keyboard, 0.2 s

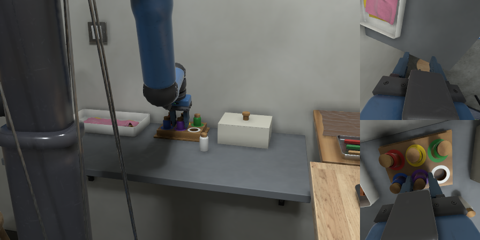R -5 503 1423, 7 97 25, 96 0 -28, 42. L -516 407 1369, 6 98 20, -10 20 -97, 56. Base. Camera 1360, 0 33 95, 100 1 0

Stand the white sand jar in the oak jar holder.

R> r10
